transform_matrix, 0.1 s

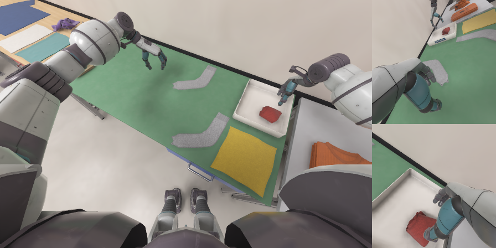R 576 -547 935, -23 13 -96, 84 -48 -27, 85, tips 21 5 153, 30 111 155, 6 111 155. L 801 191 964, 0 0 -100, -8 100 0, 56, tips 21 -20 153, 30 -96 155, 6 -97 154. Base. Head 0 63. Camera 111 0 1514, 46 0 -89, 0 -100 0
right matrix: 0.493 0.838 -0.233 0.576 0.870 -0.475 0.132 -0.547 0.000 -0.267 -0.964 0.935; gripper: 0.085; thumb: 0.021 0.005 0.153; index: 0.030 0.111 0.155; middle: 0.006 0.111 0.155
left matrix: -0.997 -0.078 -0.003 0.801 -0.078 0.997 -0.003 0.191 0.003 -0.003 -1.000 0.964; gripper: 0.056; thumb: 0.021 -0.020 0.153; index: 0.030 -0.096 0.155; middle: 0.006 -0.097 0.154
base: 0.000 0.000 0.000
head: 0.001 1.099

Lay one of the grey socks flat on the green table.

right matrix: 0.493 0.854 -0.165 0.584 0.870 -0.483 0.098 -0.538 0.004 -0.192 -0.981 0.952; gripper: 0.076; thumb: 0.021 0.011 0.153; index: 0.029 0.106 0.155; middle: 0.006 0.106 0.155
left matrix: -0.997 -0.078 -0.003 0.801 -0.078 0.997 -0.003 0.191 0.003 -0.002 -1.000 0.963; gripper: 0.057; thumb: 0.021 -0.019 0.153
